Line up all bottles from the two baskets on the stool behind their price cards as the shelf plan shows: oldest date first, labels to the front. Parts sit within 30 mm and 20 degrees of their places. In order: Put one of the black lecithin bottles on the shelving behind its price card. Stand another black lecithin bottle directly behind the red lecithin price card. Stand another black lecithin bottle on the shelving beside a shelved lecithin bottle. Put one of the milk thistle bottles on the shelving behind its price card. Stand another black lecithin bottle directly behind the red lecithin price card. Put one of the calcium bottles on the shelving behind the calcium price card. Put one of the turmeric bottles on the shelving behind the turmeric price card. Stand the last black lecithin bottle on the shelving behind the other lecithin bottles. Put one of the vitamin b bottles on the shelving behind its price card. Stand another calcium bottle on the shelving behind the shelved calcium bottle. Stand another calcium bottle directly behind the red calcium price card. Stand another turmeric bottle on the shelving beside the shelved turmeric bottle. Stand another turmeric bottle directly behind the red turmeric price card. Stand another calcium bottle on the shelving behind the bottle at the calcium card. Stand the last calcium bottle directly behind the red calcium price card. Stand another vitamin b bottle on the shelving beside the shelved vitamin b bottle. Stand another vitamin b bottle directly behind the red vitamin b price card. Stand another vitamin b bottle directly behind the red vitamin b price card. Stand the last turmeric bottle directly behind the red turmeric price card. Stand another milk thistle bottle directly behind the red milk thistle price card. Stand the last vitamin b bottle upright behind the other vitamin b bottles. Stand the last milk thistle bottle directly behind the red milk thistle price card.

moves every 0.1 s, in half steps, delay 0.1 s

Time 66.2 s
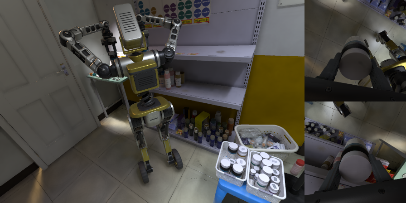C532 R468564577500600500400500500056e534532578 L404565553500600500594500467056e359517497

B559502527
B553501524
B547501521
B540501518
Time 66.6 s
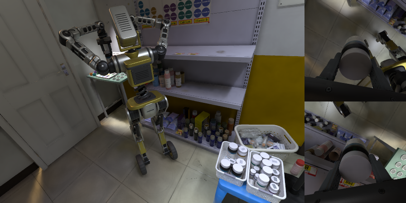C532 R451564599500600500400500492056e518532605 L390565571500600500597500474056e350517511

R503498499 B532500515
B524500511
B515500507
hold
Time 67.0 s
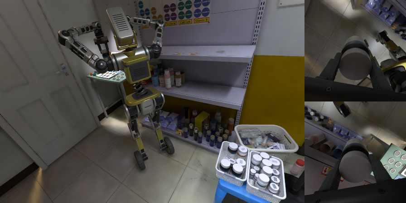C532 R442564611500600500401500488056e510532617 L382565580500600500598500478056e345517518

hold
hold
hold
hold
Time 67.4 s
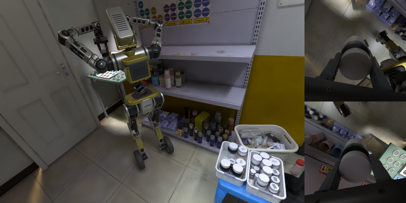C532 R442564611500600500401500488056e510532617 L382564580500600501598500478056e345517518

hold
hold
R504496533500534500500
R506494567500572500500
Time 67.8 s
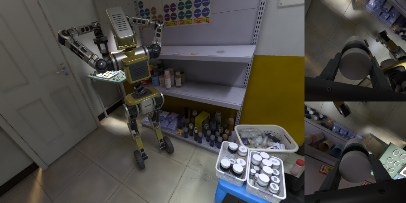C532 R442564612500600500401500490056e510532617 L382564580500600501598500478056e345517518

R510494587500592500500e504496495
R510494591500596500500e500492496
R509492593502598501500e493492497
R509494593503600499500e485492499
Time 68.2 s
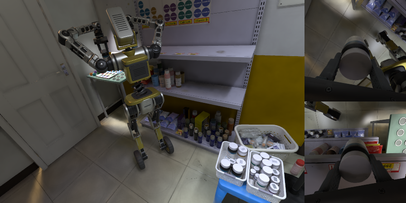C532 R444563630500600499416500555056e510532617 L382564580500600501598500478056e345517518

R509494593501600498500e478494500
R511494594500600500500e470494503
R511496594500598500500e462498506
R509500593502592501500e454500509
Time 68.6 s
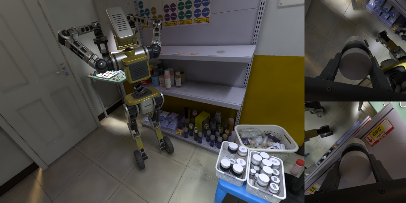C532 R445562648500600499467501594056e506531617 L381564580500600501598500478056e345517518

R509512588503560499500e452510513
R507522579503524499500e453518515
R504528553e472518513
R501526525500500500500e491514509
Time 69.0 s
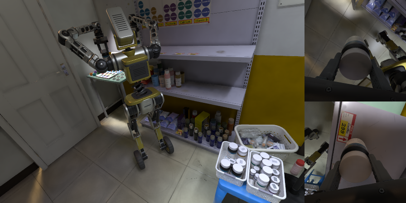C532 R447565668500600500513500599056e495534620 L381565580500600500598500478056e345517518

R499516506e500506504
hold
hold
hold
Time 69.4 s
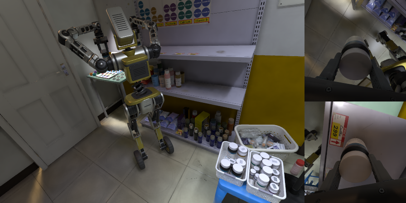C532 R447568670500600500513500599056e495534620 L382564580500600501598500478056e345517518

R500502500500500500510
R500502500500500500508
hold
hold
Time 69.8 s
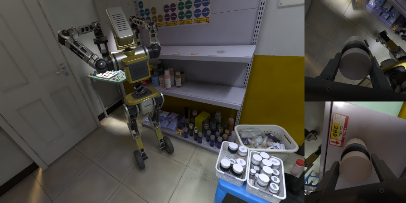C532 R447568670500600500512500599064e495534620 L381564580500600500598500478056e345517518

R500494500
R501466498
R499438493
R497432474
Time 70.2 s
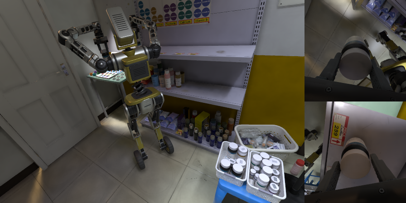C532 R447561669500600500512500599064e492532619 L382564580500600500598500478056e345517518

R495446449
R492468419e548472479
R491486394e565474476
R490504378e568482477
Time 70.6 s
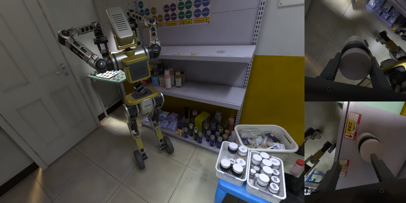C532 R446554657500600500512500599064e496528616 L382565580500600500598500478056e345517518

R487518370e562490481
R487530370e550494484
R487536370e538494485
R487538379e525492485
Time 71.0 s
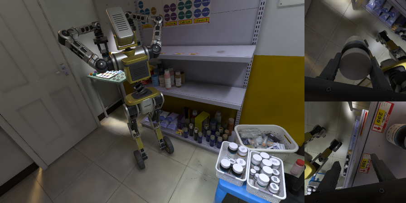C532 R444558629500600501512499599064e509525612 L382564580500600500598500478056e345517518

R489536393e515492487
R493524430e506496492
R498510472e501498498
hold
